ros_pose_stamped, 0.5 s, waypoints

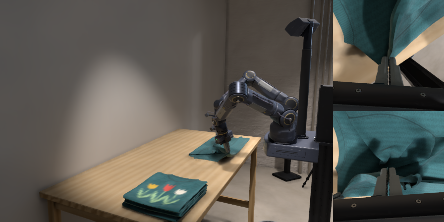R 492 41 121, 3 11 -99, 19 -98 -11, 3. L 374 180 79, -19 -32 -93, -48 -80 37, 2. Base. Camera -111 1884 604, 47 -87 -16, -88 -48 0
right_pose: {position: {x: 0.4923, y: 0.0408, z: 0.1207}, orientation: {x: -0.994, y: -0.092, z: -0.018, w: 0.055}}
right_gripper: {position: 0.0031}
left_pose: {position: {x: 0.3744, y: 0.1797, z: 0.0785}, orientation: {x: 0.946, y: -0.264, z: -0.050, w: 0.181}}
left_gripper: {position: 0.0021}
base: {forward: 0.0000, left: 0.0000, turn_left: 0.000}

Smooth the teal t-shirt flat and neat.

right_pose: {position: {x: 0.4512, y: 0.0379, z: 0.1439}, orientation: {x: -0.993, y: -0.065, z: -0.076, w: 0.056}}
right_gripper: {position: 0.0000}
left_pose: {position: {x: 0.3908, y: 0.1861, z: 0.0663}, orientation: {x: 0.941, y: -0.245, z: -0.059, w: 0.226}}
left_gripper: {position: 0.0000}
base: {forward: 0.0000, left: -0.0001, turn_left: 0.000}
